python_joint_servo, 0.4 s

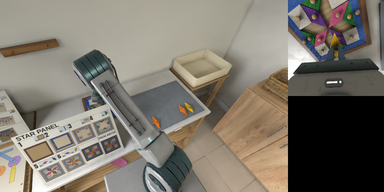R joints -23 52 -14 92 17 39 20, 606 127 73, 0 0 -100, -33 -94 0, 12. Torso joints 569. Base. Camera -5 117 798, 60 -28 -75, -43 -90 0
arm.servo_j([-0.394, 0.900, -0.240, 1.601, 0.298, 0.681, 0.343])
arm.gripper.move(0.012)
torso.move(0.569)
base.move(0.000, 0.000, 0.000)

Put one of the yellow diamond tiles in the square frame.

arm.servo_j([-0.414, 0.959, -0.237, 1.518, 0.307, 0.698, 0.387])
arm.gripper.move(0.000)
